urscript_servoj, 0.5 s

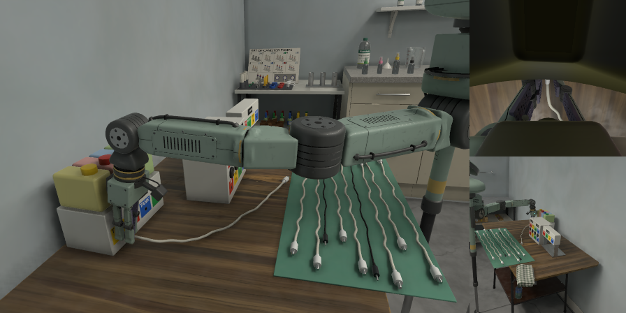R joints -24 90 86 47 -87 -82 -2, 959 -14 804, 18 -8 -98, -35 -93 1, 21. Torso joints 607. Base. Camera 759 629 1229, -8 -92 -37, -99 10 -4
servoj([-0.4132, 1.5715, 1.5023, 0.8141, -1.5253, -1.4244, -0.0378])
rq_move(211)
set_torso([0.607])
set_base([0.000, 0.000, 0.0000])

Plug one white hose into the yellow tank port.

servoj([-0.4569, 1.5738, 1.5134, 0.8831, -1.5362, -1.4117, -0.0214])
